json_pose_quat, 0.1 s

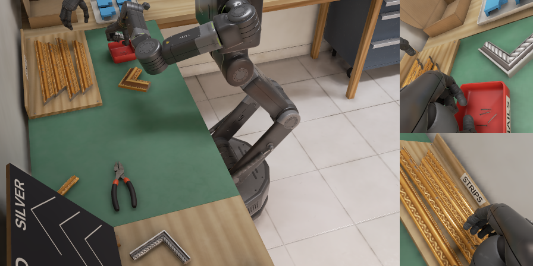R 525 -329 141, 0 0 -100, 90 43 0, 61, tips 15 9 124, 21 85 125, 4 85 125, -13 85 122, -28 87 109. L 370 -253 55, 0 0 -100, -58 81 0, 7, tips 18 -31 106, 18 -63 108, 7 -43 74, -10 -40 66, -21 -39 59. Base. Camera 570 1444 1109, -23 -69 -69, -95 31 0
{"right": {"position": [0.525, -0.329, 0.141], "rotation": [0.001, 0.534, 0.846, 0.001], "gripper": 0.061, "thumb": [0.015, 0.009, 0.124], "index": [0.021, 0.085, 0.125], "middle": [0.004, 0.085, 0.125], "ring": [-0.013, 0.085, 0.122], "little": [-0.028, 0.087, 0.109]}, "left": {"position": [0.370, -0.253, 0.055], "rotation": [0.000, -0.304, 0.953, -0.002], "gripper": 0.007, "thumb": [0.018, -0.031, 0.106], "index": [0.018, -0.063, 0.108], "middle": [0.007, -0.043, 0.074], "ring": [-0.010, -0.040, 0.066], "little": [-0.021, -0.039, 0.059]}, "base": [0.000, 0.000, 0.000]}

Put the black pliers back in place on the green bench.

{"right": {"position": [0.525, -0.329, 0.142], "thumb": [0.015, 0.008, 0.124]}, "left": {"position": [0.370, -0.252, 0.091], "rotation": [0.000, -0.304, 0.953, -0.001], "thumb": [0.018, -0.030, 0.106]}}
